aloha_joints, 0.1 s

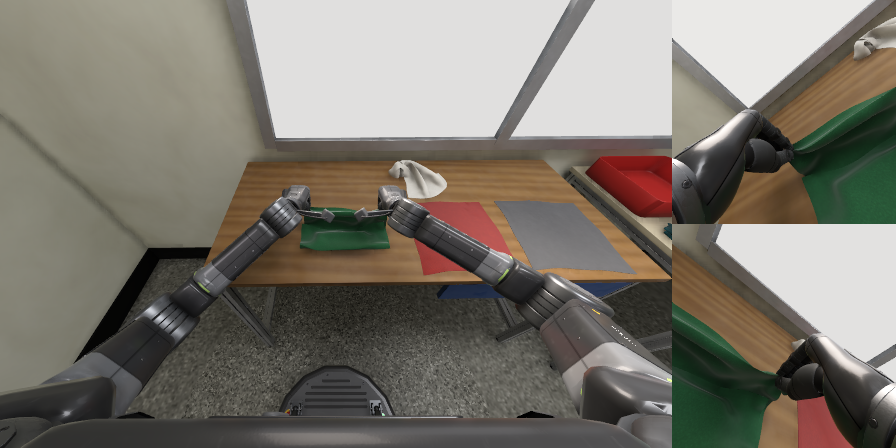R joints 46 35 -59 101 6 -65 62, 578 -144 936, 37 0 -93, 93 1 37, 0, tips 13 40 124, 17 52 126, 4 49 125, -12 47 122, -28 49 110. L joints 37 22 -45 99 0 -66 47, 579 94 937, 38 -3 -93, -92 6 -38, 0, tips 16 -43 124, 21 -53 126, 4 -50 127, -12 -47 122, -28 -49 109. Torso joints 356. Base. Head 0 49. Camera 74 -1 1445, 65 0 -76, 0 -100 0
[0.640, 0.378, -0.791, 1.733, -0.001, -1.149, 0.827, 0.00, 0.016, -0.043, 0.124, 0.021, -0.053, 0.126, 0.004, -0.050, 0.127, -0.012, -0.047, 0.122, -0.028, -0.049, 0.109, 0.804, 0.605, -1.034, 1.771, 0.099, -1.130, 1.089, 0.00, 0.013, 0.040, 0.124, 0.017, 0.052, 0.126, 0.004, 0.049, 0.125, -0.012, 0.047, 0.122, -0.028, 0.049, 0.110, 0.356, 0.000, 0.000, 0.000, -0.001, 0.849]

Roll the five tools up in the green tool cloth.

[0.581, 0.406, -0.800, 1.818, -0.089, -1.139, 0.873, 0.01, 0.018, -0.069, 0.112, 0.020, -0.035, 0.119, 0.005, -0.039, 0.121, -0.012, -0.047, 0.122, -0.028, -0.048, 0.109, 0.746, 0.633, -1.032, 1.855, -0.007, -1.139, 1.143, 0.00, 0.018, 0.066, 0.113, 0.020, 0.036, 0.120, 0.005, 0.043, 0.121, -0.012, 0.047, 0.122, -0.028, 0.050, 0.110, 0.356, 0.000, 0.000, 0.000, -0.001, 0.848]
